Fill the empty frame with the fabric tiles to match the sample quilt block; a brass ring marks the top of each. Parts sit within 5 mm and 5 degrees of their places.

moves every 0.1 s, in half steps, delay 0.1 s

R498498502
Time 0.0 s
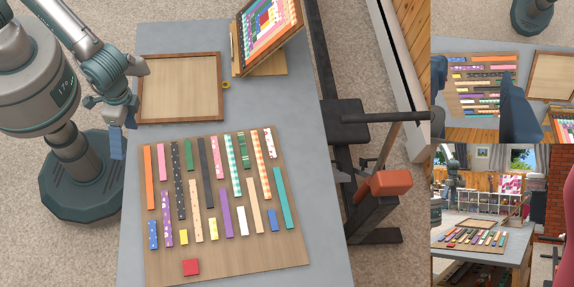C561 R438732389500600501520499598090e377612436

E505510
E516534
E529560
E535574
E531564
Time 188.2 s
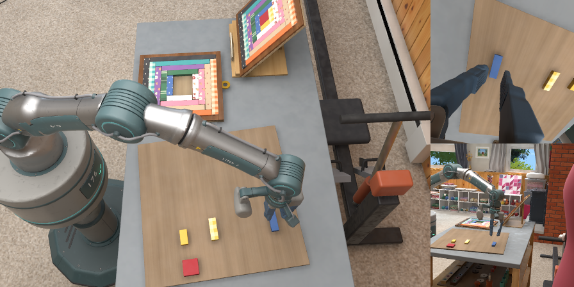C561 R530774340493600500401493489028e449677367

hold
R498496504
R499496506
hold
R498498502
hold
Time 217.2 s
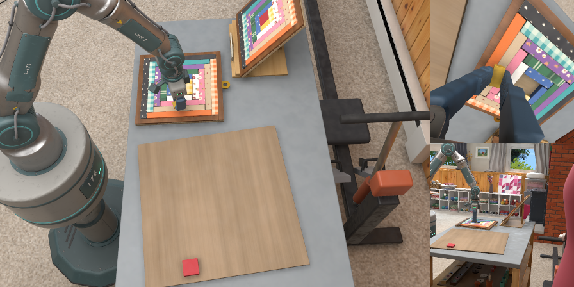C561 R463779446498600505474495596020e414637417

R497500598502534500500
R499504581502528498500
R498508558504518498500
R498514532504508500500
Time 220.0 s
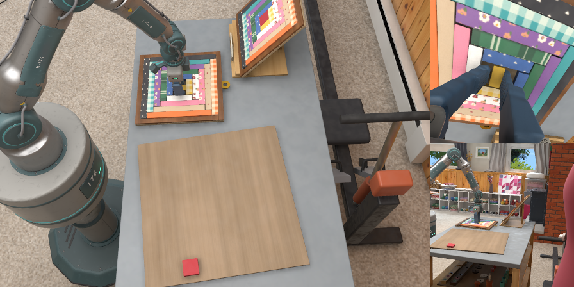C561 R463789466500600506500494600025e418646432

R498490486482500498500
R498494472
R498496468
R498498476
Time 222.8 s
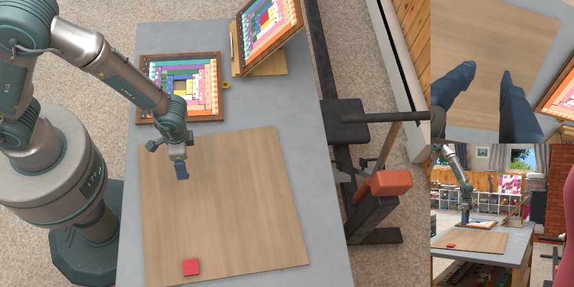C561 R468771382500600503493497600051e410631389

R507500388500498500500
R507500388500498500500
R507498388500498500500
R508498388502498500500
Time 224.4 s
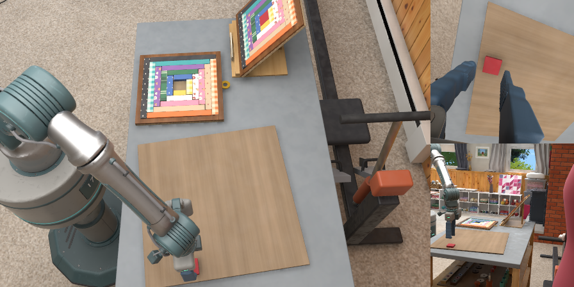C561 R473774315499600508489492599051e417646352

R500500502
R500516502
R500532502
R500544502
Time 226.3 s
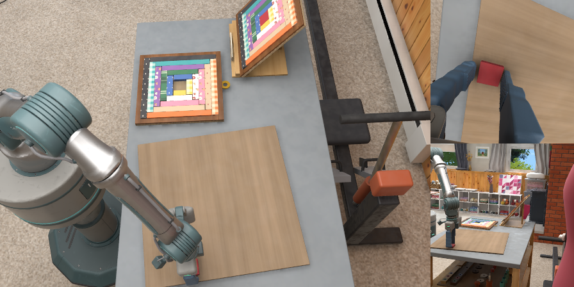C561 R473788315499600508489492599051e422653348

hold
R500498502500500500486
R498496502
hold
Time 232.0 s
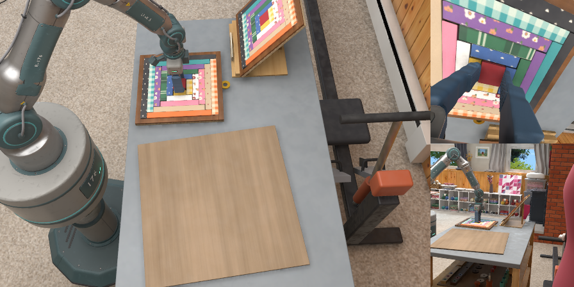C561 R463786471500600508500492600042e417645433

hold
hold
hold
R498480498
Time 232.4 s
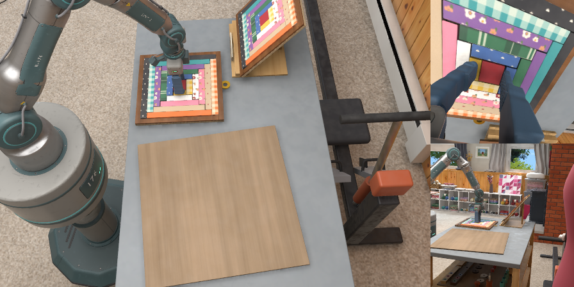C561 R463786471500600507500493600048e417645433

R498456498500500500540
R496430498500500500540
R496414498500500500540
R496402498500498500536
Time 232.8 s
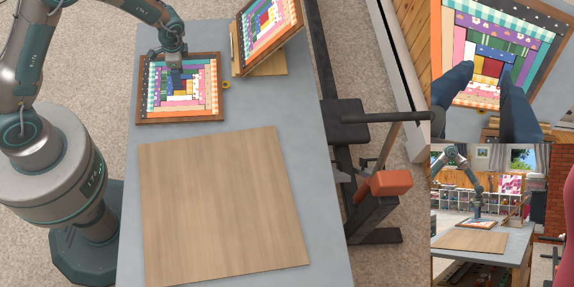C561 R463776471500600508500492600064e413641430

R492398494
R484400488500500500500
R476408482
R466428476
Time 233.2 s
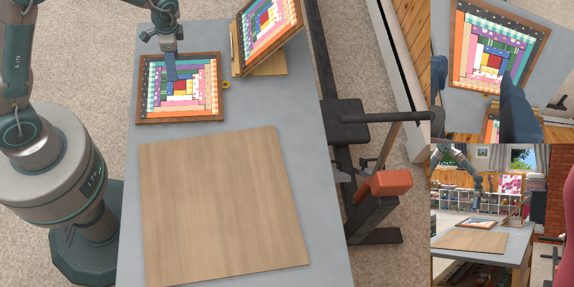C561 R461755470500600508499492600090e401631423

R462452472
R466476476
R474490482
R484498490
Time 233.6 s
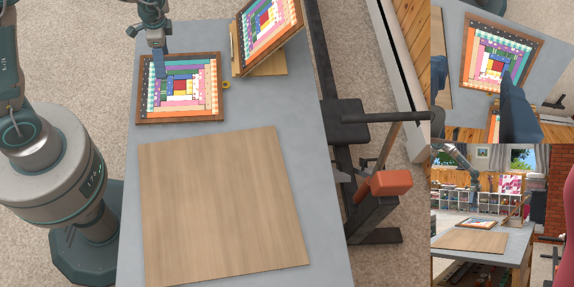C561 R454746465500600508499492600090e392626415

hold
hold
hold
R498496498
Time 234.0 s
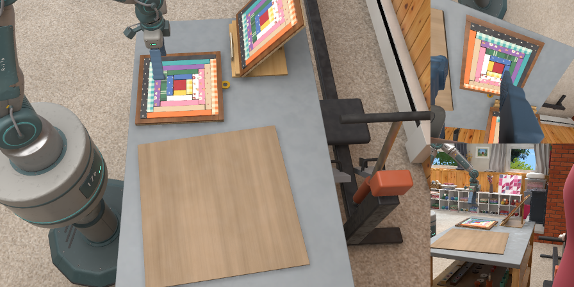C561 R453746464500600508499492600090e390625415

hold
hold
hold
hold
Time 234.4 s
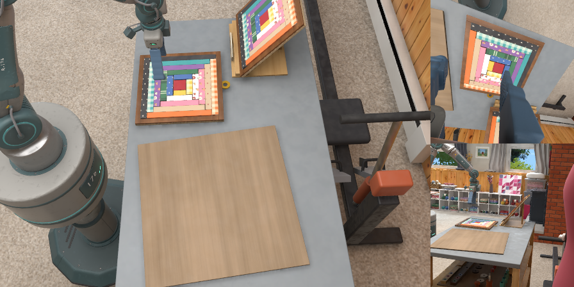C561 R453746464500600508499492600090e391625415

hold
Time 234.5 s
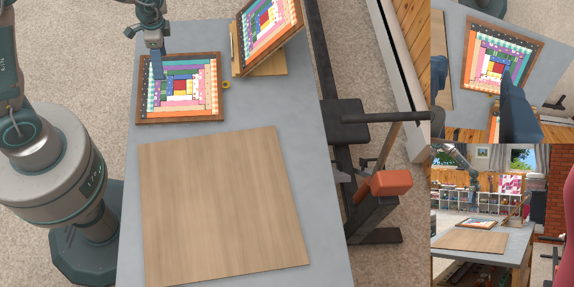C561 R453746464500600508499492600090e391625415

hold
hold
hold
hold
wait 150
done
